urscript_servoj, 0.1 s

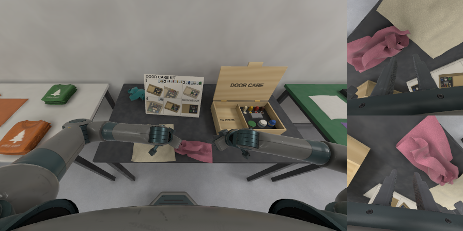R joints 40 60 -76 137 28 -68 49, 460 -220 121, 44 23 -87, -51 86 -3, 36. L joints 52 25 -89 128 28 -88 65, 463 -8 122, 40 -24 -89, 55 84 2, 36. Torso joints 853. Base. Head 0 52. Camera 130 -1 771, 61 0 -79, 0 -100 0
servoj([0.6990, 1.0462, -1.3320, 2.3874, 0.4910, -1.1791, 0.8604]) # right
rq_move(184) # right
servoj([0.9148, 0.4349, -1.5566, 2.2320, 0.4843, -1.5347, 1.1333]) # left
rq_move(184) # left
set_torso([0.853])
set_base([0.000, 0.000, 0.0000])
set_head([0.0001, 0.9059])

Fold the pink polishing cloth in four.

servoj([0.8335, 1.0444, -1.3800, 2.3241, 0.7417, -1.1616, 0.6354]) # right
servoj([0.9917, 0.4282, -1.5553, 2.1727, 0.6791, -1.4747, 0.9641]) # left
set_base([0.000, 0.000, -0.0002])
